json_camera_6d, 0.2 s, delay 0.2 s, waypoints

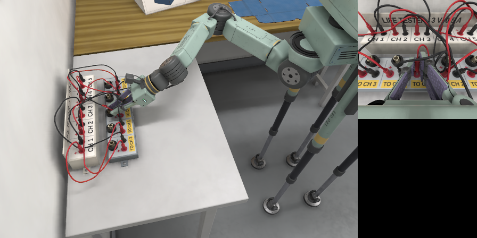R -215 -34 926, -81 48 34, -20 -77 61, 10. Base. Camera 772, 0 -61 -79
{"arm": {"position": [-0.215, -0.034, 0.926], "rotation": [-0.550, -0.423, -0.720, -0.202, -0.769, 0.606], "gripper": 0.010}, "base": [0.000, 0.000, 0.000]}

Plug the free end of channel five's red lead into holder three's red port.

{"arm": {"position": [-0.207, -0.034, 0.926], "rotation": [-0.563, -0.418, -0.713, -0.195, -0.771, 0.606], "gripper": 0.007}, "base": [0.000, 0.000, -0.001]}
